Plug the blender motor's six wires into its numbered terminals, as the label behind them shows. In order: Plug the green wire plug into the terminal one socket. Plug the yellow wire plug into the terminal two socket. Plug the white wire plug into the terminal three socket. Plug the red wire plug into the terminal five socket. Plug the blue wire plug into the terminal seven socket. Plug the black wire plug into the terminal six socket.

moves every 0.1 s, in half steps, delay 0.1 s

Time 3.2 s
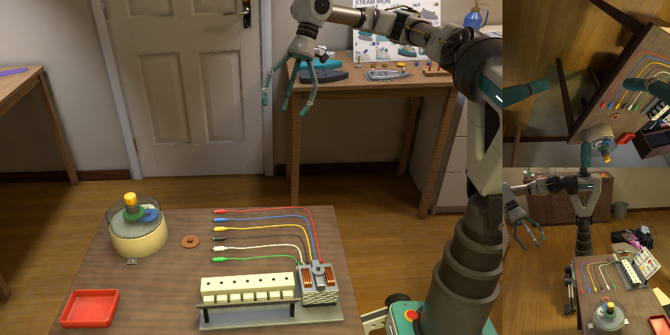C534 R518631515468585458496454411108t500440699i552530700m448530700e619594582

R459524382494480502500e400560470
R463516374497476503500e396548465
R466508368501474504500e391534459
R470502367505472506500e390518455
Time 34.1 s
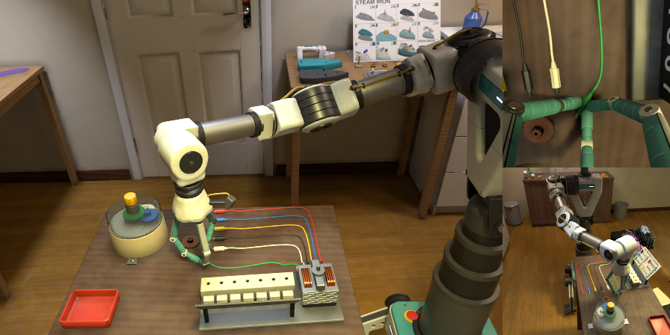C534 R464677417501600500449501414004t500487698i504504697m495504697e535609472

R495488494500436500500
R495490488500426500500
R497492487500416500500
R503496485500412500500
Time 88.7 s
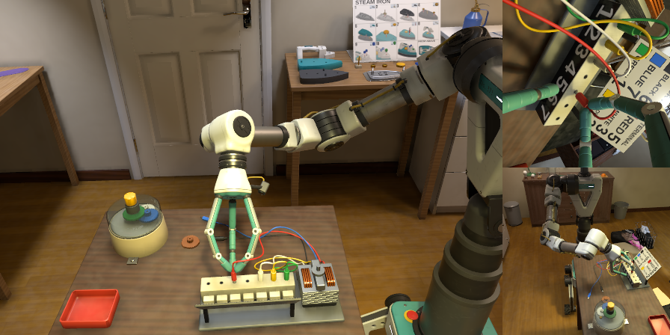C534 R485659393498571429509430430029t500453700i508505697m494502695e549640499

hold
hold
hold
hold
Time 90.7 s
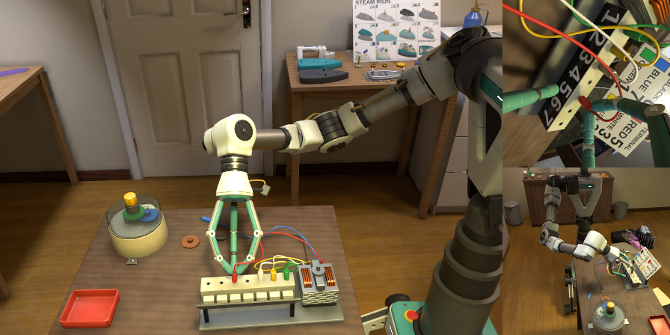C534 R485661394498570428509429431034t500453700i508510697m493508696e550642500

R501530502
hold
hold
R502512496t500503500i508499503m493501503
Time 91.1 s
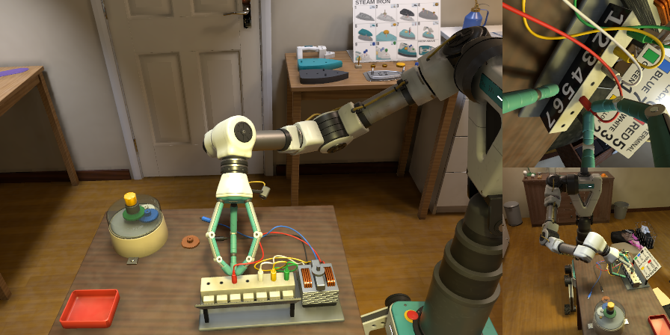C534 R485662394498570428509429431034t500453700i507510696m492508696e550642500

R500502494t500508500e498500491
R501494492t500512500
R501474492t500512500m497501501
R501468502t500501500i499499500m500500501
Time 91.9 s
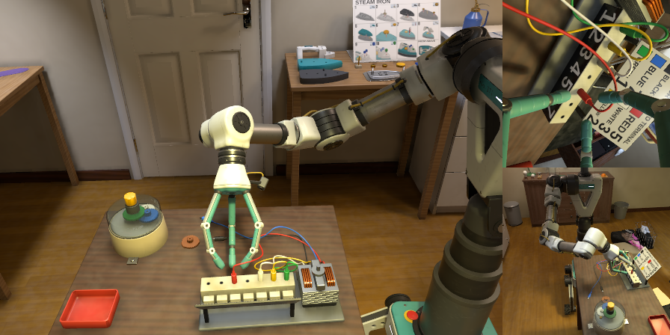C534 R484655398498573431509432428042t500472700i523513699m476514699e547638501

R478448566548482516500
R476456558564478522500
R475468551569476522500
R474476546571476524500
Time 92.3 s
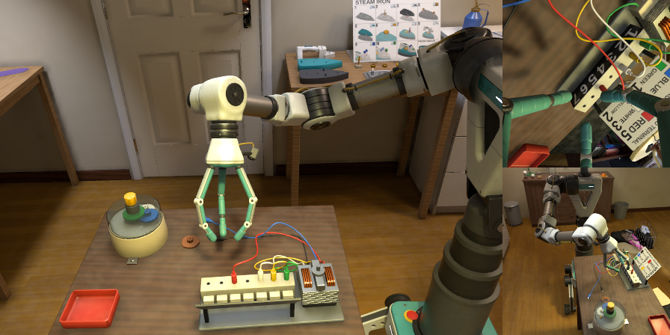C534 R480649410496588452523454414043t500472700i524514699m475514699e541625503

R474484546571476524500
R475490548571476524500
R475496545571476524500
R477502541569476525500e482418460
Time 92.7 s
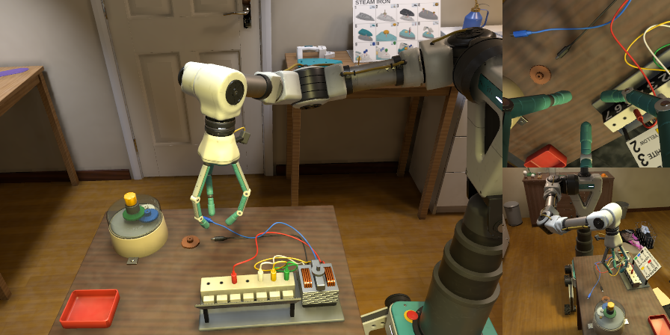C534 R474648420487599490539496408044t500472700i524514699m475514699e534607497

R479508540569476525500e486412462
R482510537565478523500e490426464
R485512531559480520500e495440460
R488516526551482517500e497456463
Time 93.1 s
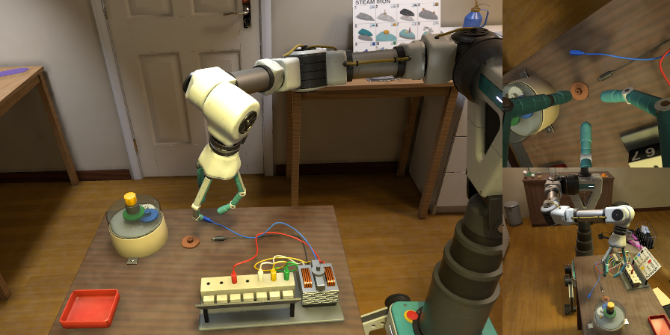C534 R469649431470591529550541423044t500472700i524514699m475514699e531590489

R488518523544484515500e500470469
R491522523535488513500e500488479
R494526524525492510500
R496524520
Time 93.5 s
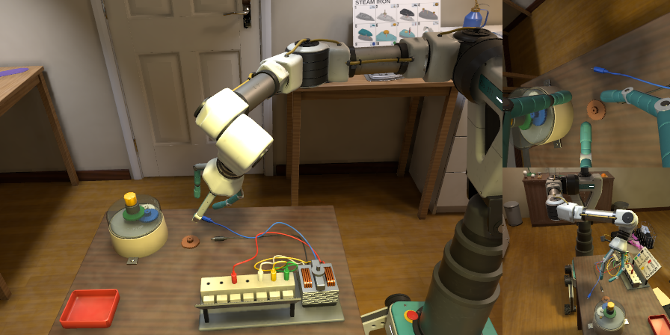C534 R466652436461580545551560438044t500472700i524514699m475514699e531586485

R499518514507498502500
R501510507
hold
hold
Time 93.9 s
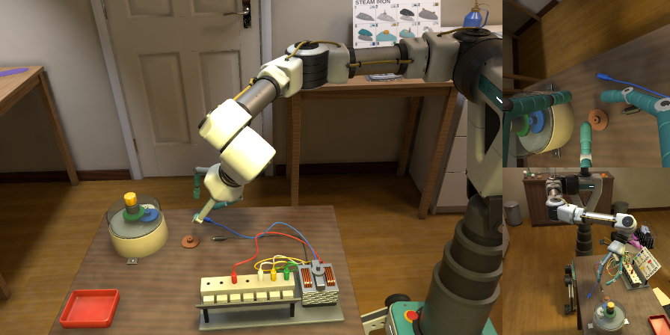C534 R466655438459577548551563442044t500472700i524514699m475514699e531587485

hold
R512506508500498500500t500499500i501501500m499501500
R521516519501492502500
R533532535503480503500
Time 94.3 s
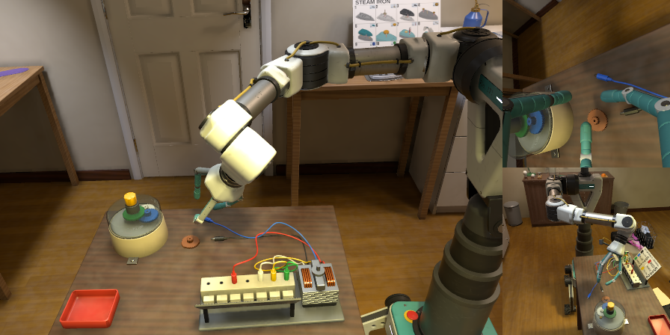C534 R466655439459577548551563442044t500471700i525514699m475514699e531588486

R539546545502468506500
R535554547504462507500
R527556540504462505500
R514546525503474503500
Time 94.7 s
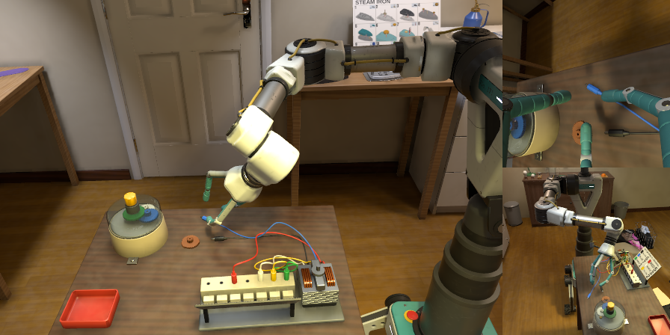C534 R471663446448575541558566453046t500471700i525515699m474515699e532590499

R505536515503486500500
R501520504
hold
R500500497
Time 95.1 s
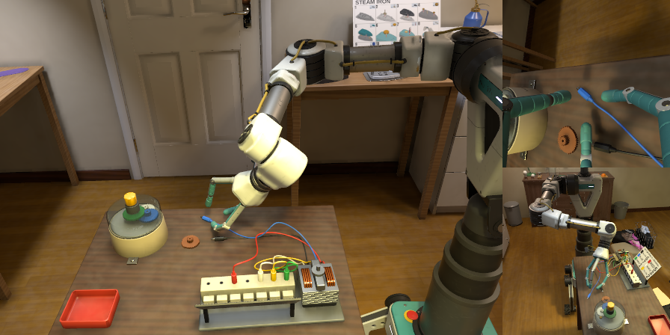C534 R472670449444574537562567459046t500471700i525515699m474515699e533593506

hold
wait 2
R500498500501498502500t500503500i498499500m502499500
R500500500501498504500t500505500i493496500m507496500
R498502501502498506500t500505500i496498500m509495500
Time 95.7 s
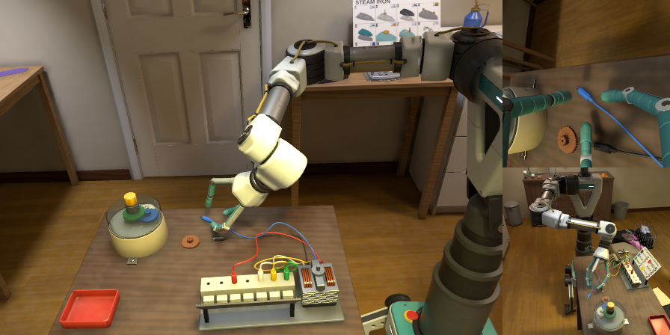C534 R471670449444574537562567460043t500473700i524514699m475514699e533593506

R498502501502500506500t500505500i496498500m504498500
R498502501504500505500t500501500i500499500
R497504503504500505500t500509498i488493497m510494497
R490514506t500502500i499499500m501499500
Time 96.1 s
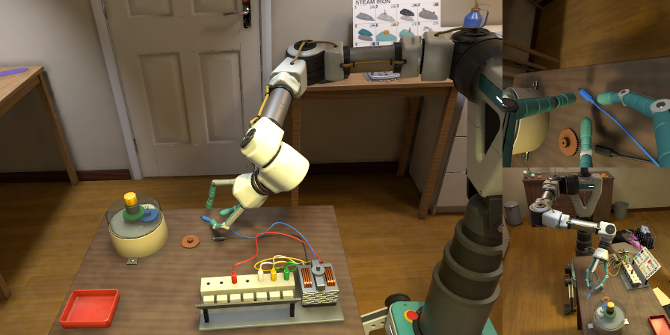C534 R471670449441572538560570461032t500478700i520511699m481511699e533593506

R484526512t500506498i494497498m506496498
R482538510t500498501i503502502m496502502
R487540509
R493530504
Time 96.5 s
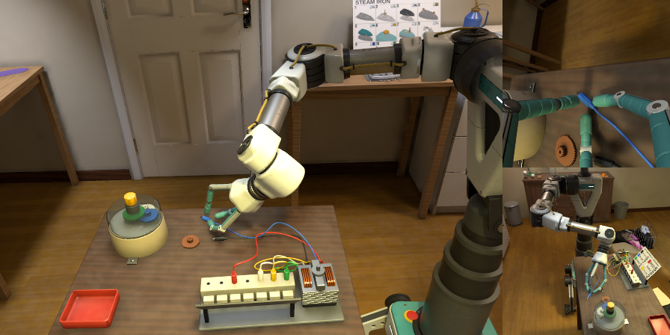C534 R468675451441571538559571462022t500482699i515509699m485508699e533595506

hold
Ri502504501m498504501
Ri502506502m498506502
Ri503508502m497507502
Rt500487500i485496498m514495498
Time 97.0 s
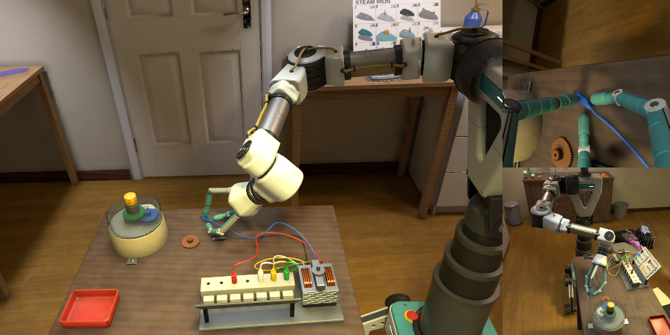C534 R467677451440570538559571462021t500481699i515504698m485505698e534597505

Rt500485501i480493492m520492492
Rt500485501i482494493m518493493
Rt500484500i491501497m511500496
Rt500487499i492502498m510502497
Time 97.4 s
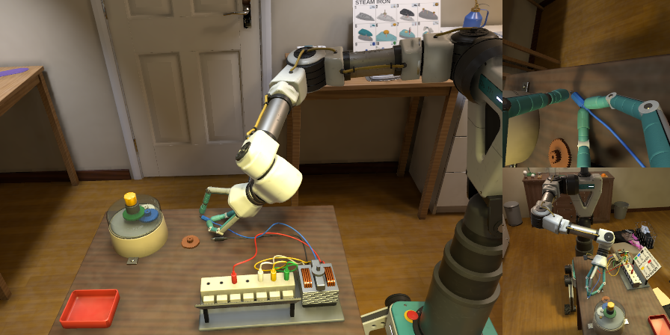C534 R467678452440571538559571462020t500464700i507499695m493499695e534598505

R503496497m509502497
hold
hold
hold
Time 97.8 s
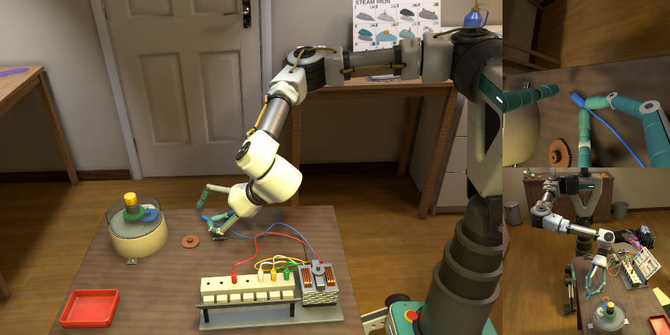C534 R467678452440571538559571462028t500453699i507501696m493501696e534598505

hold
R503486497
R502472496
R501444486496502498500
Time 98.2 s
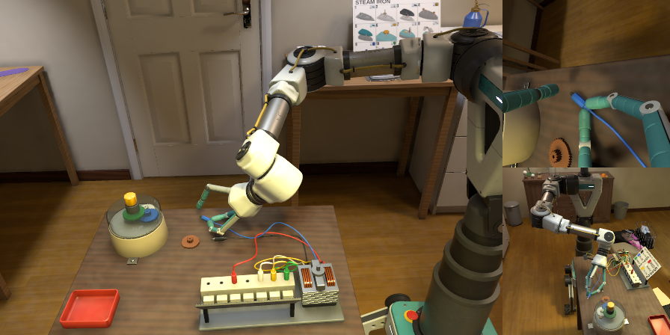C534 R467677452440571538559571462028t500453699i507502696m493502696e534597505

R500420476490506495500
R499406459473514484500
R500406448457522474500
R497414442443530467500
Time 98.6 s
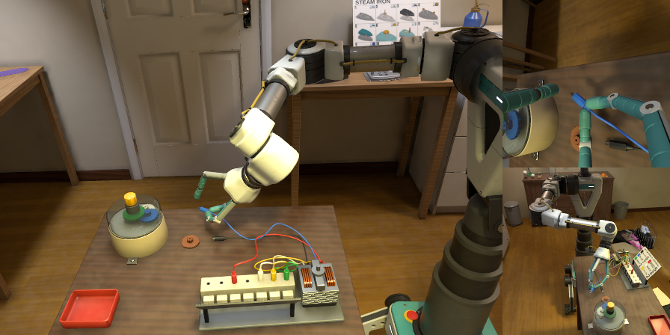C534 R467665447446577534561564453028t500453699i507502696m493502696e533593506

R496428440437534464500
R496440437435534464500
R498448433433534462500
R498456430435534464500
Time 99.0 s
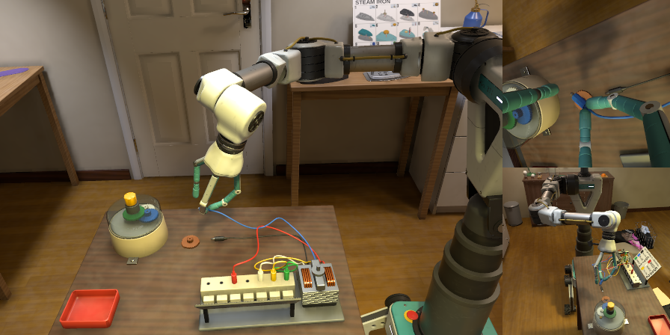C534 R468653433472596507557522421028t500453699i507502696m493502696e533593505

R500464429435534464500
R498472428435534464500
R500480429435534464500
R499488432436532465500
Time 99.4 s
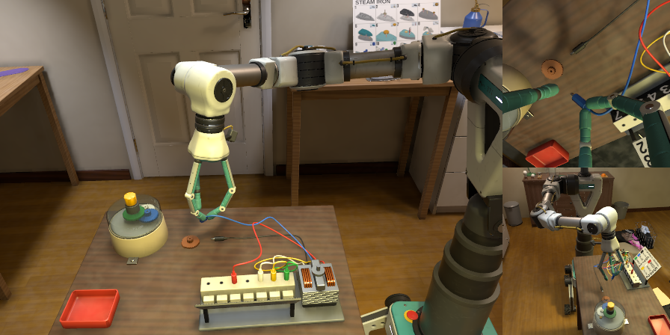C534 R469648421490597477542483411028t500453699i507502696m493502696e533597503

R501496436437532467500
R501504443441530469500
R503510448448528471500
R503518448456522477500
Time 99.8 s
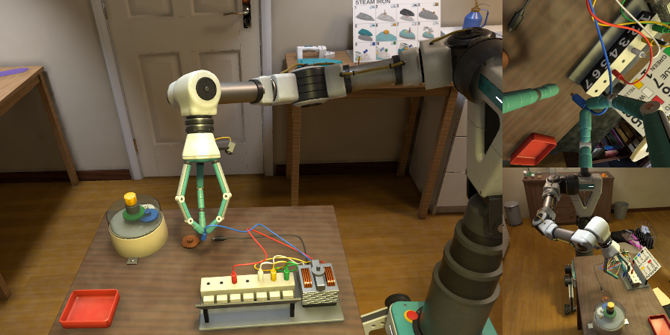C534 R470647407502581442516442420028t500453699i507502696m493502696e536611503

R504524444465518480500
R505532448477512488500
R505534456
R505530472
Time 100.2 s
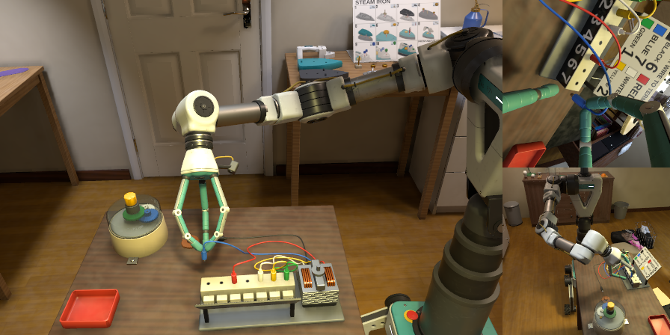C534 R470652398504571429503429429028t500453699i507502696m493502696e538620500

R504522483
hold
hold
hold
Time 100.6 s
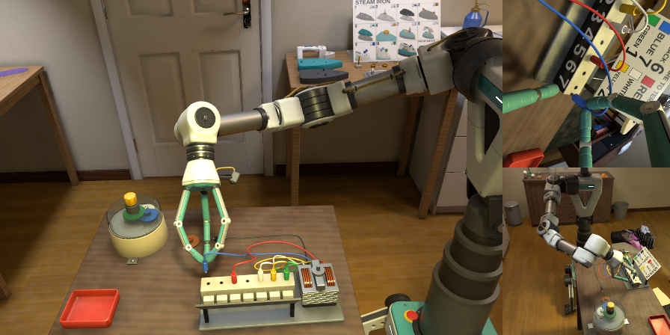C534 R471655396504570429503429430028t500453699i507502696m493502696e539622499

hold
R502504490495500491500
R503510485490498482500
R503512479490498482500
R504512480
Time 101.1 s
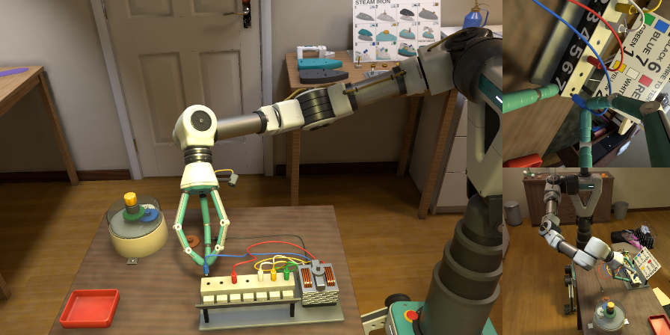C534 R471656394509567426499426433028t500453699i507502696m493502696e539622495

R506508482
R505508490
R503510495
R502512499
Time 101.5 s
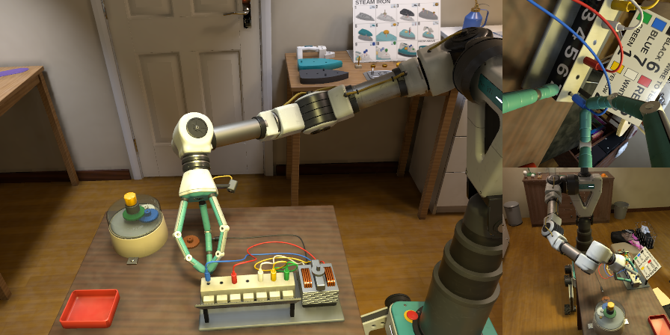C534 R472658392510566426498426433028t500453699i507502696m493502696e539623493

hold
hold
hold
R502506499
R503512500
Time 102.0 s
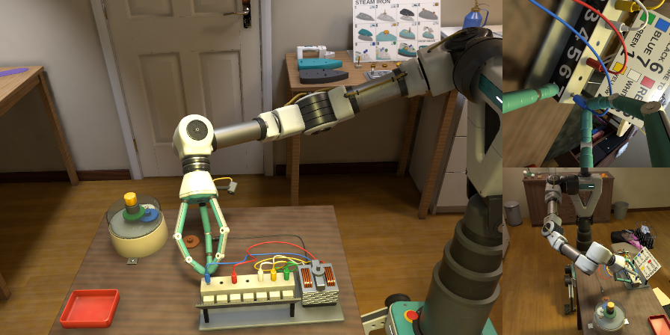C534 R471659392510566426498425433029t500453699i508503696m494504696e539624493

R503516500
R501520502
R501524502
R501528502
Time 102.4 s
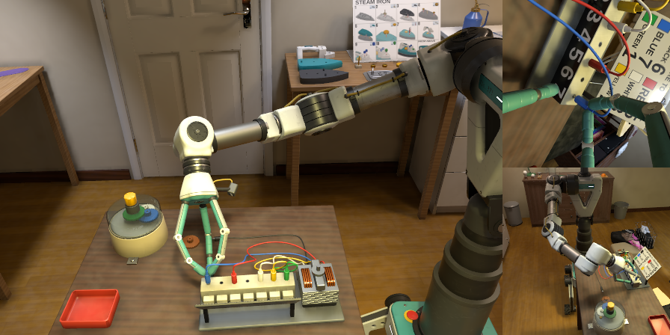C534 R471660392510566425498425434031t500453699i508506697m494506696e539624493

R501524502
hold
Ri490491496m508490496
hold
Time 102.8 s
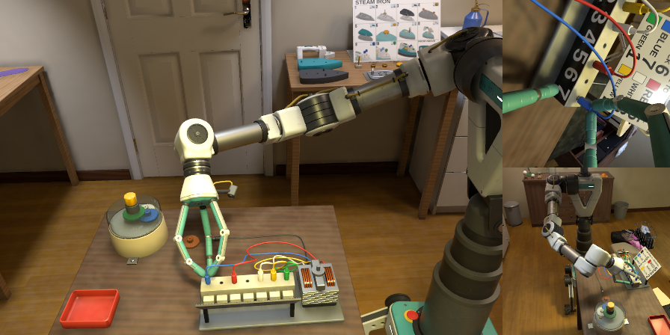C534 R471661393510565425498425434035t500453699i509510697m494510696e539625493

hold
R503522500m507490497
R501528502
hold
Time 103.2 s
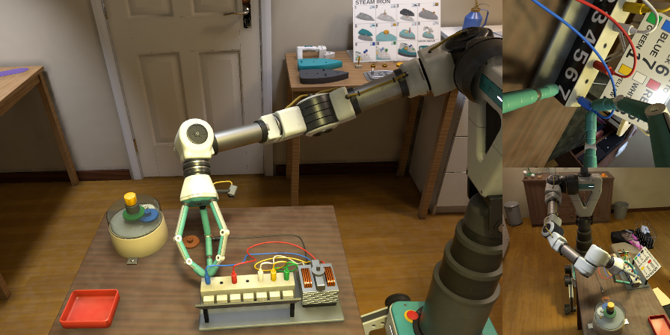C534 R471661393510565425498425434035t500453699i509510697m494510696e539625493

R501526502
hold
hold
R503510497t500506500i507499503m490499504
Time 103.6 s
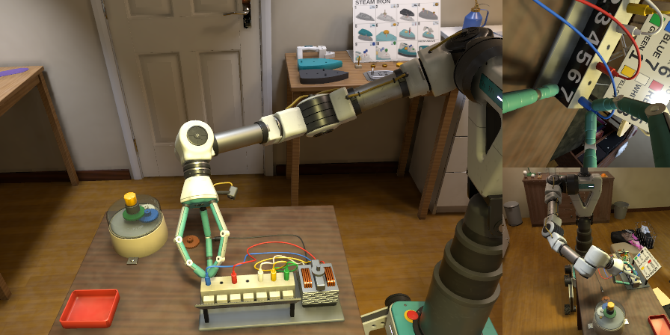C534 R471662393510565425498425434035t500453699i509510697m494510696e540625493

R503502495t500511500
R503492492t500512500i506499502
R504474489t500512500
R506468500t500512500
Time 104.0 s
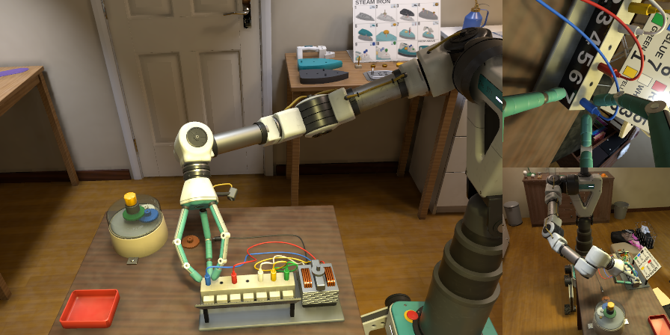C534 R471663392510566426498426433034t500465699i515509699m485509700e540625493

R505472512t500512500
R505466533501500502500t500503500i495497499m505497499
R507458552504496505500t500506498i487492496m514492496
R514456562516484518500t500502500i501500500m499500500
